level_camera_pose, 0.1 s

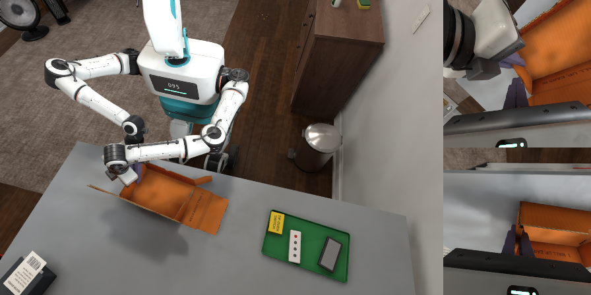R -386 903 361, -19 87 -46, 93 0 -37, 9. L -406 840 335, -30 95 9, 69 28 -67, 0. Base. Camera 934, -2 87 49, 100 3 0
R403726340481587454593500463009 L398710334470595509569528433000 B500500500

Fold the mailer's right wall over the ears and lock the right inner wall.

R403726340481587454593501462008 L399712333473596508568525431005
